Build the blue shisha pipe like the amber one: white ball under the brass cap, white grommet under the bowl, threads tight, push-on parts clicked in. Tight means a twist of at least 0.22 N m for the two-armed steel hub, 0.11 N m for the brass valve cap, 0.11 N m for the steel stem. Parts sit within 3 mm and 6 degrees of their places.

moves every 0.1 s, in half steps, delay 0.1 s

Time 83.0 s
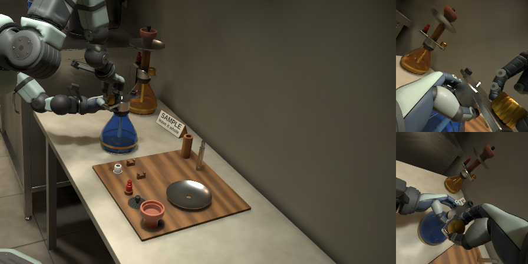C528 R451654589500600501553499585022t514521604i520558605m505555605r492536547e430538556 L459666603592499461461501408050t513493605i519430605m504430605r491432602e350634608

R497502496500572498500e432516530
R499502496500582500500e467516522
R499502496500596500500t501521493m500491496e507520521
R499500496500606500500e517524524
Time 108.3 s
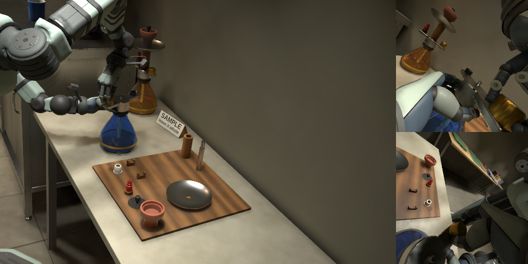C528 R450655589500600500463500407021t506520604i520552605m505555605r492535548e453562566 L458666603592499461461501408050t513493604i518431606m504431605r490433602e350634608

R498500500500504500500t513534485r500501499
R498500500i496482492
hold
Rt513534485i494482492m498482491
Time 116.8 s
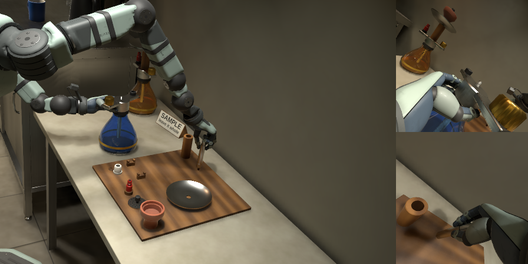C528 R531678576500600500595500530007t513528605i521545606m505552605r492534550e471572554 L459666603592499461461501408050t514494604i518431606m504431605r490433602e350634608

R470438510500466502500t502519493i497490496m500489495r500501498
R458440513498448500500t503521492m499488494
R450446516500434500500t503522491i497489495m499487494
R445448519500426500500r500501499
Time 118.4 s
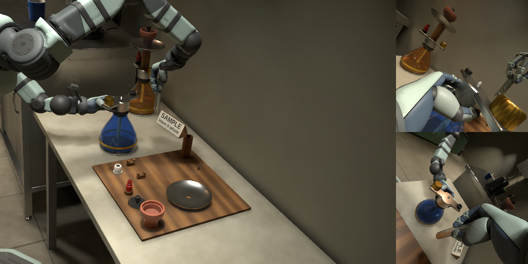C528 R487638592500600501428500569006t513529604i521544605m504552606r492536547e465553545 L459666603592499461461501408050t514494604i518431606m504431605r490433602e350634608

R437464520500424502500e505512507
R435464522500424502500i497491496m500486493r500501500e508512503
R433466522500426500500e501510508
R431478522500438500500e489508521
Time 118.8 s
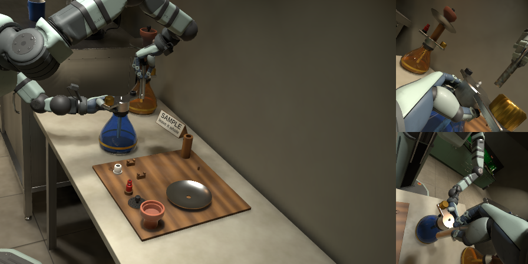C528 R473631596500600500402500518006t513529604i521544605m504552606r492536547e464554548 L459666603592499461461501408050t514494605i518431606m504431605r490433602e350634608

R431486523500452500500e480506532
R441500521498470500500e478504533
R454510514498484500500
R473512505500492502500
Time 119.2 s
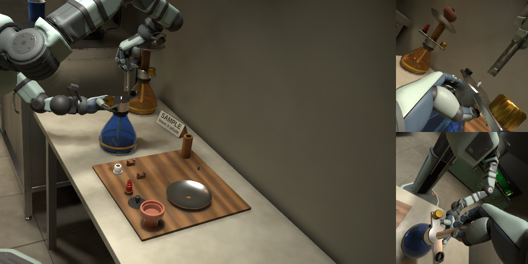C528 R459630601500600500401500485006t513529604i521544605m504552605r492536547e459554555 L459666603592499461461501408050t514494605i518431606m504431605r490433602e350634608

R490512501 Lt501463491
hold
hold
hold
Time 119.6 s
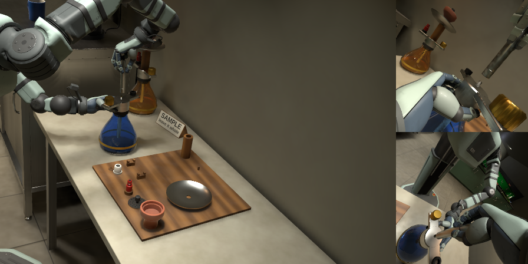C528 R458631601499600500401499484006t513529604i521544605m504552605r492536547e458555556 L459666603592499461461501408050t513494604i518431606m504431605r490433602e350634608

R496502498
R495508495502500500500
R495510495
R497510496502500500500
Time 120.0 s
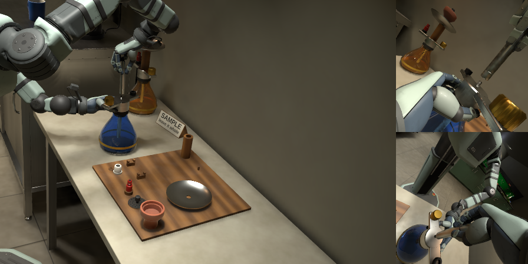C528 R457633601499600501401499484006t513529604i521544605m504552605r492536547e458555557 L459666603592499461461501408050t513494604i518431606m504431605r490433602e350634608

R498510498
R498510500
R498508500
R498508500
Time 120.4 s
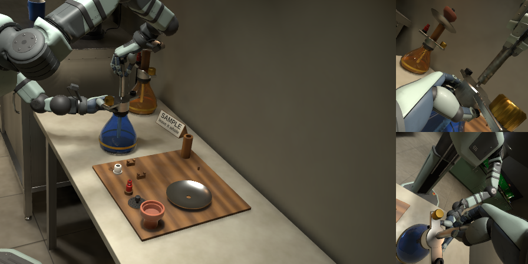C528 R457635601499600501401499484006t513529604i521544605m504552605r492536547e457555558 L459666603592499461461501408050t513494604i518431606m504431605r490433602e350634608

hold
hold
hold
R496502498
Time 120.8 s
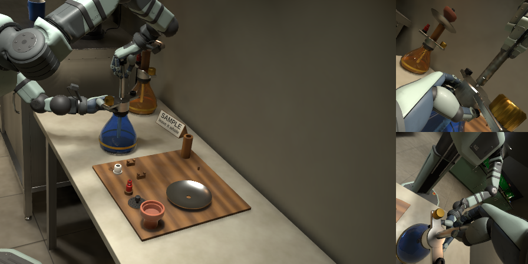C528 R458636601499600501401499484006t513529604i521544605m504552605r492536547e457556558 L459666603592499461461501408050t513494604i518431606m504431605r490433602e350634608

R496504498
R498504500
R496504499500504500500 Lt500463491r501505499
R494504499500522500500
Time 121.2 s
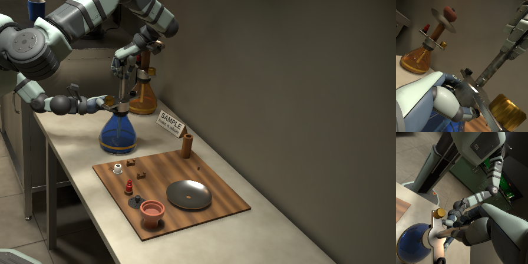C528 R458637601499600501401499486006t513528605i520544605m504551605r492536547e456556559 L459666603592499461461501408050t513494604i518431606m504431605r490433602e350634608

R494502501500546500500
R494502501500576500500
R492504501500598500500
R492502503500606500500
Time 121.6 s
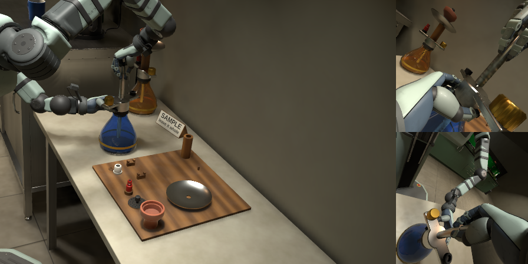C528 R457637601500600501404499526007t513528605i520543605m504551605r492536547e454550556 L458666603592499461461501408050t513494604i518431606m504431605r490433602e350634608

R493502505500610500500
R495502505502610500500
R495502505502608500500t501523491i497493497
R497502506500610500500
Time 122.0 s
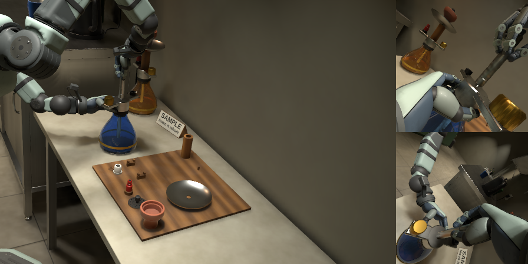C528 R457637602500600501452499588007t513527605i520543605m504550605r492536547e444539549 L458666603592499461461501408050t513494604i518431606m504431605r490433602e350634608

R499502506500610500500
R499502506500608498500e390486522
R501502506500606498500e406492512
R501502504500604500500e435498506
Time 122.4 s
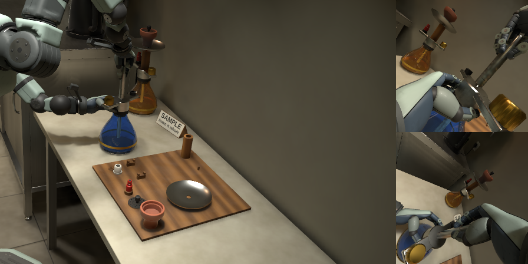C528 R456637602501600499530500595007t512528605i519544605m504551605r492536547e424533550 L458666603592499461461501408050t513493604i518431606m504431605r490433602e350634608

R504502502502604500500e463504509
R506502503502606498500e489512521
R506500501500608498500e510522533
R506500501500610498500e512532546
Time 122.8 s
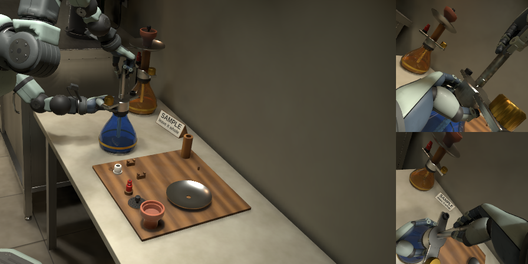C528 R457637603500600499588500548007t512528605i519544605m504551605r492536547e416533552 L458666603592499461461501408050t513493604i518431606m504431605r490433602e350634608

R504500499502612498500
R504500497502610498500
R504500497500610500500
R503500494500610500500i499493498m500486493
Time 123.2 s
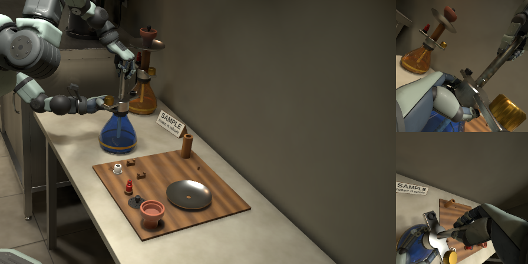C528 R458637603500600499595500469007t512528605i519544605m504551605r492536547e416540562 L458666603592499461461501408050t513493604i518431606m504431605r490433602e350634608

R501500494500610500500
R501500494500608500500
R499500494500608502500
R497502494500606502500
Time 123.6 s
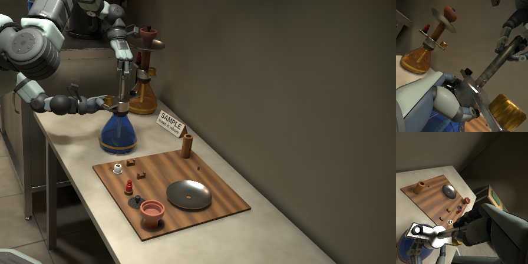C528 R459637602499600499541499409007t512528604i520544606m504551605r492536547e421552572 L458666603592499461461501408050t513494604i518431606m504431605r490433602e350634608

R497502494502606500500e546548520
R495502493502608500500
R495502493500606502500t502519493m500487494e578522488
R495502495499588504500t501508498i499497499m500495498e582508474
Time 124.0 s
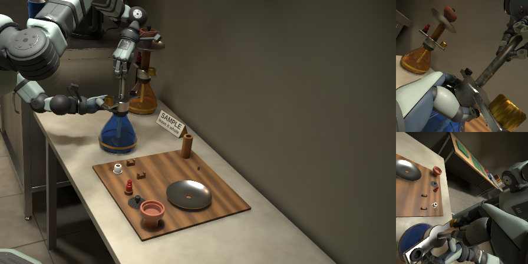C528 R459637601500600501463500407007t513528605i520544606m504551605r492536547e431562576 L458666603592499461461501408050t513494604i518431606m504431605r490433602e350634608

R495502495499566504500t499500500i500501500m500501500e576504469
R494502497500538502500t499500500
Rt500500499i500501500m500501500
Ri500501500m500501500
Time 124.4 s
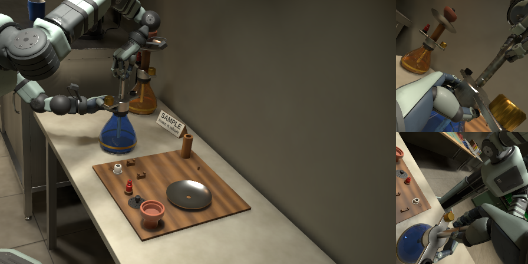C528 R458637601498600500428499431011t512525605i520545606m504553605r492536547e446563571 L458666603592499461461501408050t513493604i518431606m504431605r490433602e350634608

Rt501499500i500503500m500502500
Rt500496500i500508500m500506500r500499502
Rt500492500i499516499m500509500r500498505
Rt500488499i499518498m501511500r500498505
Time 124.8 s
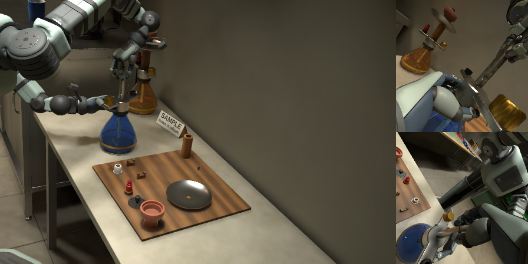C528 R458637601498600500428499431018t513523605i520550606m504556605r492536548e446563571 L458666603592499461461501408050t513494604i518431606m504431605r490433602e350634608

Rt500489500i500514500m501511500r500498505
Ri500509500m501509500r500499504
Rt500497500i500504501m500505500
Rm500501500r500500502
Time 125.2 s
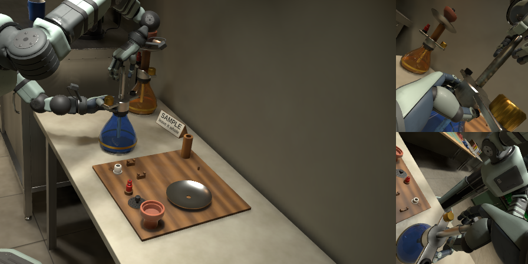C528 R458637601498600501428499430044t512511605i520567605m505569605r492533554e446563571 L458666603592499461461501408050t513494604i518431606m504431605r490433602e350634608

R498500498500488498500m500498500
R500500498500468498500
R500500500500440500500
R500498500500414500500
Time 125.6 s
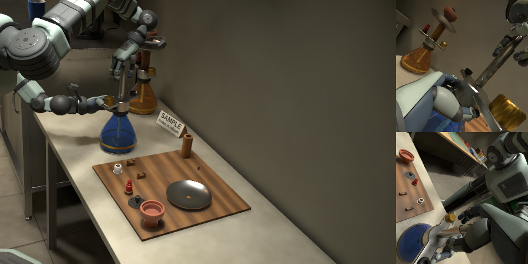C528 R458638601499600500441500419044t513511604i520568606m505568605r492534555e443562572 L458666603592499461461501408050t513494604i518431606m504431605r490433602e350634608

R498498500500400500500
R500498498500396498500
R502498498500398498500
R502498500500396500500
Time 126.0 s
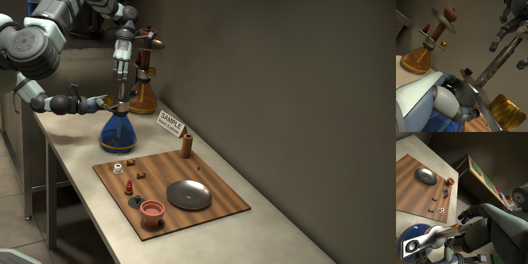C528 R459637601499600499521500402044t513511604i520568606m505568605r492534555e423554574 L458666603592499461461501408050t513493604i518431606m504431605r490433602e350634608

R500500502500396500500
R500500502500396500500e466458467
R500500502500396500500e501456460
R502498502502396498500
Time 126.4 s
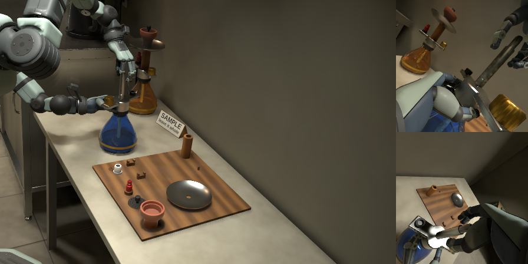C528 R458638602499600498578500438044t513511604i520568606m505568605r492534555e416547569 L458666603592499461461501408050t513493604i518431606m504431605r490433602e350634608

R502498502502394498500e506456452
R500500502500396500500
R498500502500396500500
R498500502500396500500
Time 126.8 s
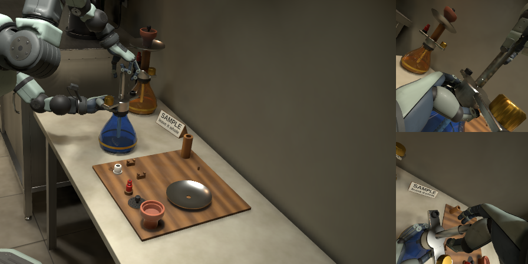C528 R458638602500600499598500521044t513511604i520568606m505568605r492534555e419535555 L458666603592499461461501408050t513493604i518431606m504431605r490433602e350634608

R498500502500396500500
R498500502502398500500
R498500500500398500500e593494437
R498500500500400500500e581504450
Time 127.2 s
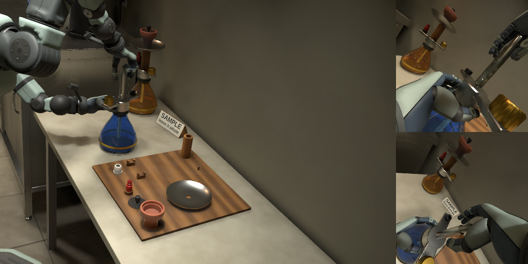C528 R458638603500600500563500578044t513511604i520568606m505568605r492534555e431531546 L458666603592499461461501408050t513493604i518431606m504431605r490433602e350634608

R496500499500398500500
R496500499500394500500
R496500498500394500500
R496500498500394500500
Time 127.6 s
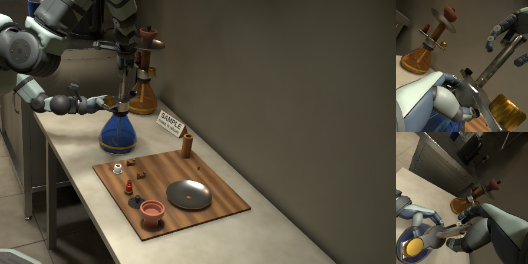C528 R457638603500600500492500600044t513511604i520568606m505568605r492534555e449534535 L458666603592499461461501408050t513494604i518431606m504431605r490433602e350634608

R496500498500394500500
R496500498500394500500
R496498498500394500500t500503500i500497500m500497500
R499500496500394500500t500505500i500495500m500495500
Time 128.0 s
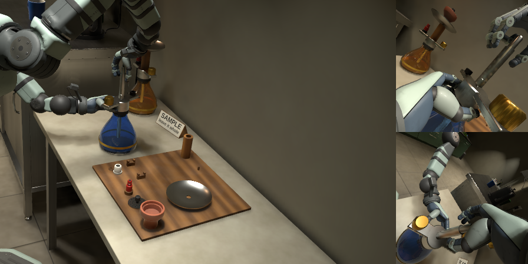C528 R457637602500600501423500564044t513511604i520568606m505568605r492534555e459542537 L458666603592499461461501408050t513494604i518431606m504431605r490433602e350634608

R499500496500394500500i500495500m500495500
R499500496498394500500t500504500i500494500m500495500
R499498496498394500500t500504500m500496500
R499498496498396500500t500501500i500498500m500499500
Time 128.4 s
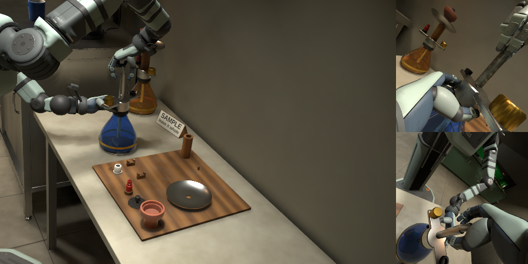C528 R457638602500600501401500490032t513516604i520562606m505562605r492534555e460552550 L458666603592499461461501408050t513494604i518431606m504431605r490433602e350634608

R501498496498396498500t500507499i500496499m500496499r500500499
R501498496498394498500t500501500i500499500m500499500r500501500
R500498498498404500500t500504500i500497500m500497500
R500500498500426500500t500503500i500496500m500496500r500500501
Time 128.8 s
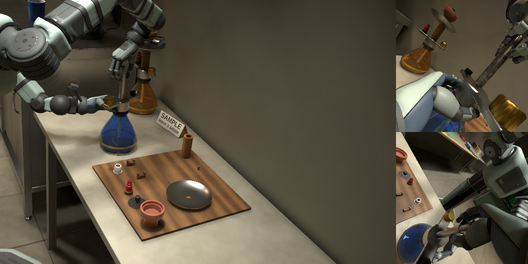C528 R457637601500600500444500417026t513520604i520558605m505559605r492534555e450559566 L458666603592499461461501408050t513494604i518431606m504431605r490433602e350634608

R500500498500450500500i500495500m500495500
R498498498500476500500t500504500i500495500m500495500
Ri500495500m500495500
Rt500501500i500495500m500495500
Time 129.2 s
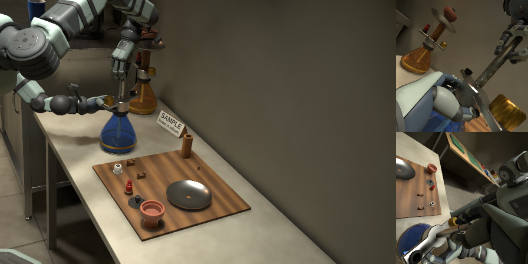C528 R458637601500600500464500407017t513523604i520553605m505553605r492534556e445560570 L458666603592499461461501408050t513494604i518431606m504431605r490433602e350634608

Rt500498500i500495500m500495500
Ri500495500m500495500
Ri500494500m500500499
R501502496t500504499i500498499m500498499
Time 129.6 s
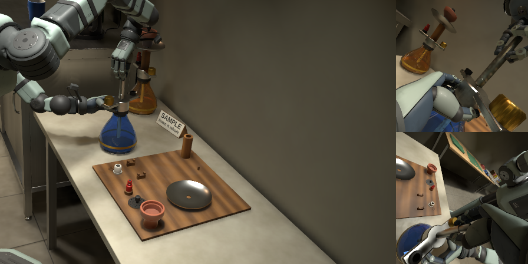C528 R457637601500600500464500407014t513522604i520548606m505549606r492534556e445560570 L458666603592499461461501408050t513493604i518431606m504431605r490433602e350634608

Rt501512497i499495497m500495497r500500498
Rt501517496i498494497m500492497
Rt501515496r500500497
Lt501463490i499520496r499505500
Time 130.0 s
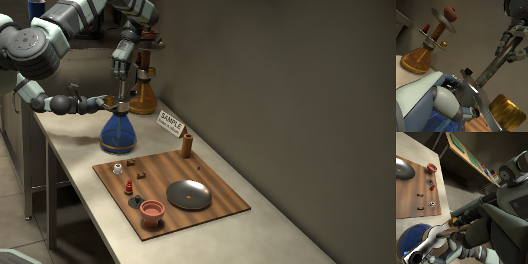C528 R458638601500600500464500407011t513524604i519547605m506549605r492534554e445560570 L458666603592499461461501408050t513494604i518431606m504431605r490433602e350634608

Ri499493497r500500498
R498500498500516500500r500500498
R498500498500540500500
R496500498500570500500i499495498r500500498
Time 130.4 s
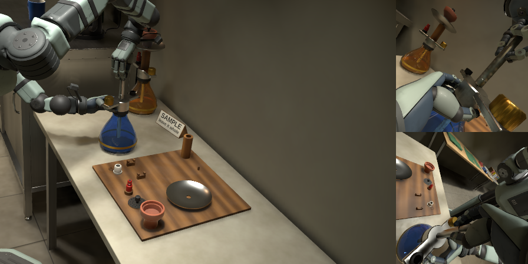C528 R458638601500600500456500410010t512524604i520546605m506549605r492534552e446560569 L458666603592499461461501408050t513493604i518431605m504431605r489433602e350634608

R496500498500592500500
R496502499500602500500t502514496m499492496r500500498
R496502499500604500500t503516495i499495498m499491496r500500498
R496502501500606500500t504518494i498494497m499490495
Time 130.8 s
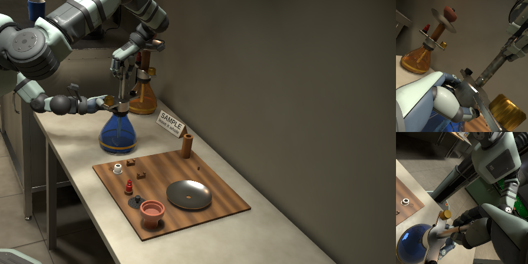C528 R457638601500600500409500459010t512524604i520546605m506548605r492534550e457557559 L458666603592499461461501408050t513493604i518431605m504431605r489433602e350634608

R496502501502604500500t504521493i498493497m499489495r500501498
R498502502502604500500e510460435
R498502502500604500500t503520493
R498502502500604500500r500501499
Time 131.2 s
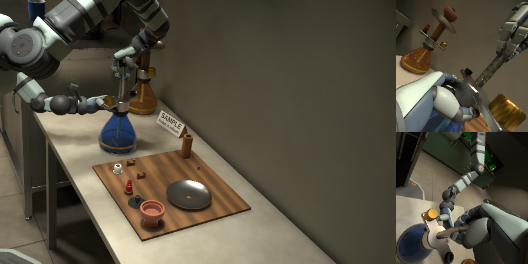C528 R457637602500600500411500545010t512524604i520546605m506548605r492535547e461546542 L458666603592499461461501408050t513493604i518431605m504431605r489433602e350634608

R500502502500604500500
R500502502500606500500
R500502502500606500500
R500502502500606498500
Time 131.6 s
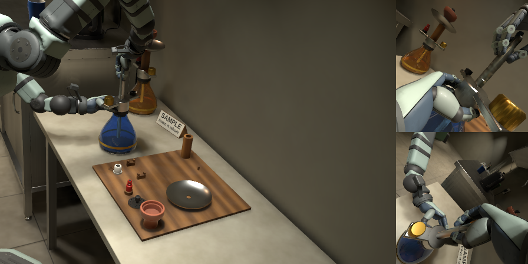C528 R457637602499600500460500592010t512525604i520546605m506549605r492536547e457540535 L458666603592499461461501408050t513493604i518431605m504431605r489433602e350634608

R502502502498604498500
R502500500500602500500
R502502500500602500500e426484545
R502500500500600498500m498488494r499501500e437498549
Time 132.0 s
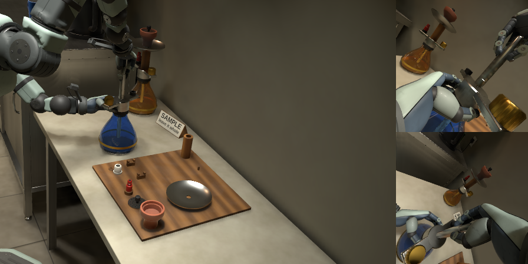C528 R457638602499600500535500594010t513525604i520546605m506549605r492536547e443532538 L458666603592499461461501408050t513493604i518431605m504431605r489433602e350634608

R502500498500602500500
R502500498500604500500
R502498498500606498500t501513496i499495498m501492496
R502498496500606498500m501493496
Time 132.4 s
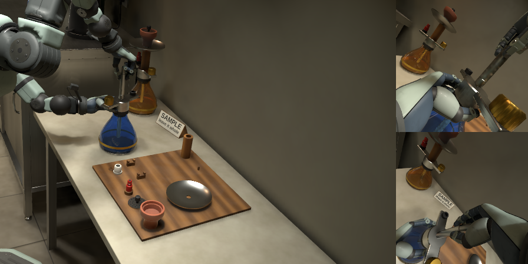C528 R458638602500600500590501544009t514525604i520547605m503547605r491536547e426533549 L458666603592499461461501408050t513493604i518431605m504431605r489433602e350634608

R502498496502606500500
R502498496502606500500
R501498496500606500500t500516495i499494498m500491496
R499498494500606500500t500515495m500492496
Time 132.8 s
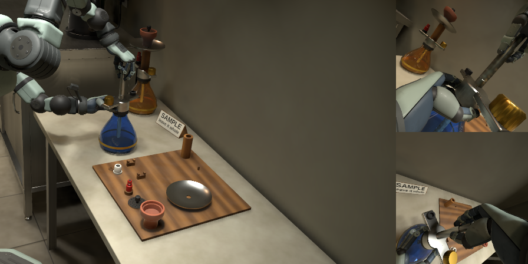C528 R458638602500600500594500467010t514524604i520547605m504548605r491537547e419540561 L458666603592499461461501408050t513493604i518431605m504431605r489433602e350634608

R499498494500606500500t500517494m500491495
R499500494500604500500t500515495m500491495
R497500496500604500500
R497498496502604502500t500513496i499496499m501492496
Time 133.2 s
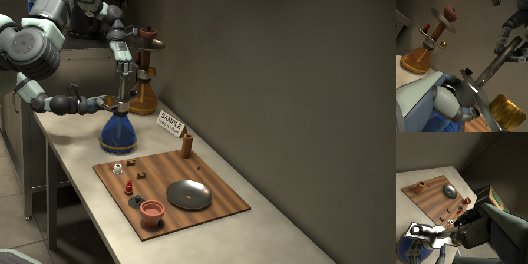C528 R458638601500600500542500409010t513525604i520546605m504548605r491537547e422551571 L458666603592499461461501408050t513493604i518431605m504431605r489433602e350634608

R497498496502602502500
R495500495500604502500e551540510
R494500497500604500500e572522491
R496500498500590500500t500506498i499498499m499496498e582508474
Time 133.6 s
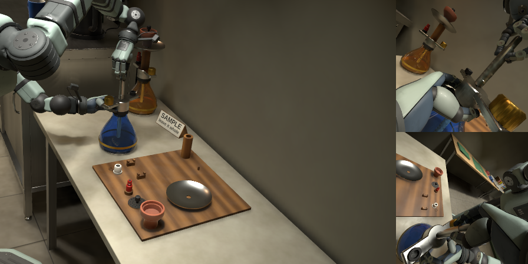C528 R458638601501600500456500410010t513524604i521547605m506549605r491537547e436562575 L458666603592499461461501408050t513493604i518431605m504431605r489433602e350634608

R497500496500568502500t501500500i500501500m499500500e575504467 Lt501463491r501506499
R496500498500544502500t500499500
Rm500501500
Rt501500500i500501500m500501500
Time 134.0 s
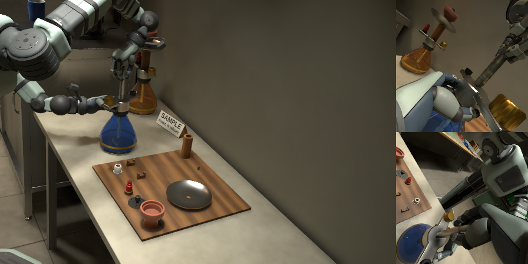C528 R458638601500600500428500431013t512522604i521547605m505549605r491537547e447562570 L458666603592499461461501408050t513493604i518431605m504431605r490433602e350634608

Rt500499500i500502500m500502500
Rt500495500i500507500m500506500r500500501
Rt500491500i500513500m500510500r500499504
Rt500490500i500515500m500512500r501497505
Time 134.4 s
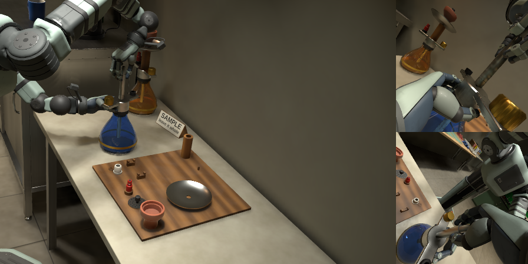C528 R457638601500600500428500430020t512520604i521552605m505553605r491536547e447563570 L458666603592499461461501408050t513493604i518431605m504431605r490433602e350634608

Rt500490500i499514500m500512500r501498506
Rt500494500r500499505
Rt500498500
Rt500501500i500501500m500502500r500500502
